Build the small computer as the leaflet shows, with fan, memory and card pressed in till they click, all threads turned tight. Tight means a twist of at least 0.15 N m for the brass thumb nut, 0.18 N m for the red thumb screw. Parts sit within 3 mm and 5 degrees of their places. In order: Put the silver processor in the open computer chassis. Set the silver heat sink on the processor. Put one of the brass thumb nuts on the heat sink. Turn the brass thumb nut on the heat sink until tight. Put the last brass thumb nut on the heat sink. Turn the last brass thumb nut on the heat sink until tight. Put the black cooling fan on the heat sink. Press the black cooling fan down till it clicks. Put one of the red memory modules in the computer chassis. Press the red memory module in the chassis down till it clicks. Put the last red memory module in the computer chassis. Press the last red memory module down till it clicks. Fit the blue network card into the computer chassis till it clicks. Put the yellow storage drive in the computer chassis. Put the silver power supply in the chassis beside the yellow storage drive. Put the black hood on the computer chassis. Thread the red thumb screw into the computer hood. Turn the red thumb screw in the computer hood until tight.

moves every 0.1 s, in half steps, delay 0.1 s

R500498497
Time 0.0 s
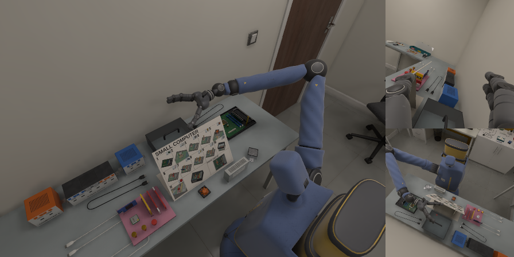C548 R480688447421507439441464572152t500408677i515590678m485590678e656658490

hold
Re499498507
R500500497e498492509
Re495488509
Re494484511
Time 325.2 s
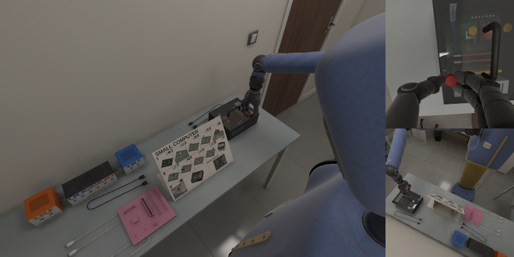C548 R584737494500600500452500588014t500481676i515518678m485517678e662610430

R495496493500594500500
R494498495500578500500
R497498495500554500500
R497498495500530500500
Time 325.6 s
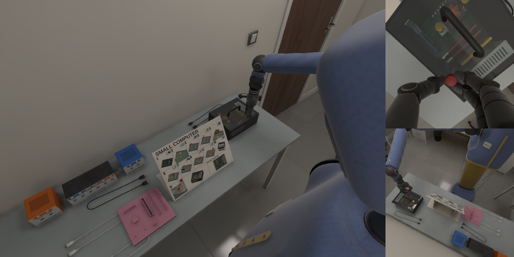C548 R583737493500600500525500597014t500481676i515518678m485517678e662611430

R497498495500512500500
hold
hold
R498494496500496500500t500505498i500495498m500495498
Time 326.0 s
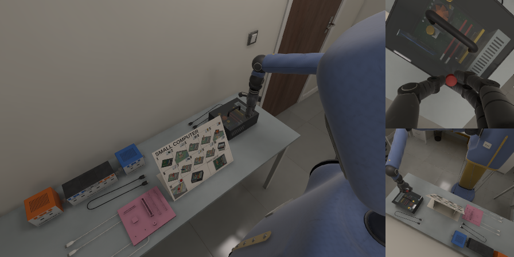C548 R583737493500600500538500592014t500481676i515518678m485517678e662612429

R498490496500488500500t500501500i500499500m500499500
R498490496500470500500t500499500i500501500m500501500
R498490496500452500500t500498500i500502500m500503500
R498492496500430500500t500496500i500503500m500504500e493496505
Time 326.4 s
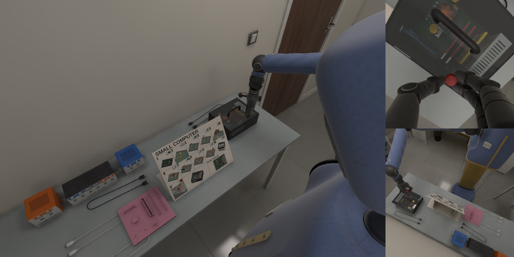C548 R583737493500600500528500596016t500480677i515520679m485518679e662611429

R500494497500412500500t500496500i500503500m500504500e493492505
R500496497500406500500
R503496497500406500500m500502499
R503498497500406500500
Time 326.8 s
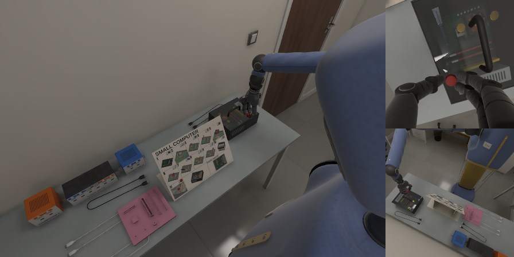C548 R583736493500600500467500594024t500476677i515523679m485523679e662610430

R501496498498406499500t500499500e489494507
R500496500498406499500m500501500
R500496500500404500500
R501498498500404500500
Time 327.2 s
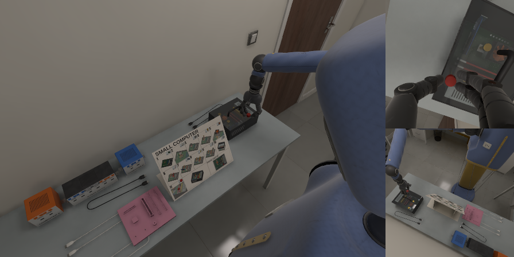C548 R584736493500600500413500550026t500475677i515524679m485524678e662608430

R501496498500406500500e489494507
R501496498500406500500
R498496499500406500500
R498498499500406500500
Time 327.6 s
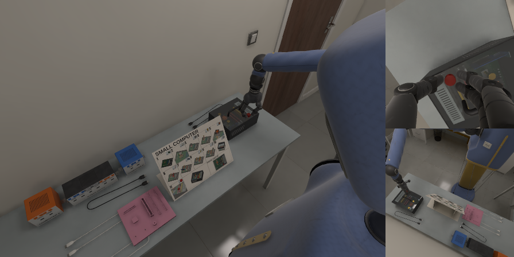C548 R584736494500600500402500480026t500475677i515524679m485524678e661607430

R498494499500406500500
R498496499500406500500e488490508
R498496499500404500500
R498494499500404500500
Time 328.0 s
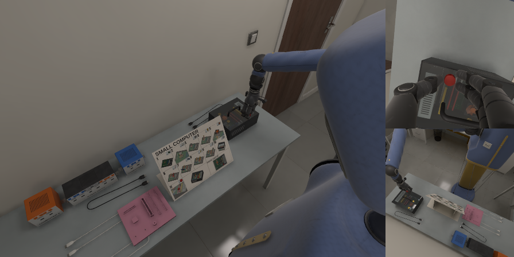C548 R584737494500600500433500426026t500475677i515524679m485524678e660606431

R498496496500406500500
R498496496500406500500
R498496496500406500500e489494507
R498496496500406500500
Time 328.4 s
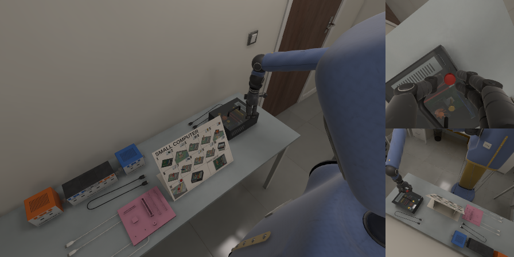C548 R583736494500600500508500400026t500475677i515524679m485524678e660604431

R497496497500406500500
R498498496500406500500
R498496496500406500500e491494505
R498496496500404500500
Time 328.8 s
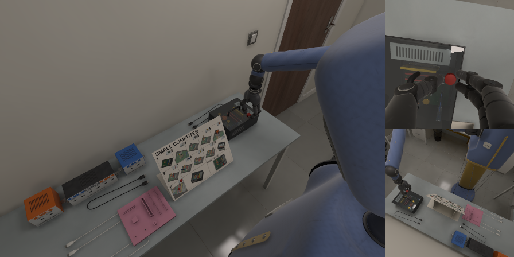C548 R583737494500600500571500430026t500475677i515524679m485524678e659603432

R498496496500404500500
R499496494500406500500e492490504
R499496494500406500500
R499496494500406500500
